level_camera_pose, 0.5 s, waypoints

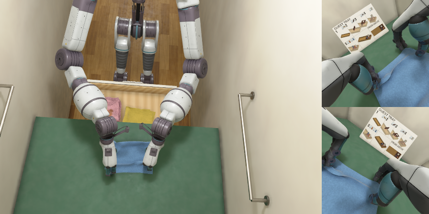R -83 1545 449, 1 100 -2, 4 -2 -100, 48, tips 21 24 153, 30 93 155, 6 93 155. L 98 1546 461, -6 100 -2, 17 3 98, 0, tips 20 -44 152, 32 -53 152, 6 -57 152. Base. Camera 2385, 10 88 46, 99 -11 0
R479886362501600498504498400048t500500500i500500500m500500500 L524887365494600498517503598000t500500500i500500500m500500500 B500500500

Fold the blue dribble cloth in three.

R479890362501600498503498400048 Lt504479492i497509496m501504498
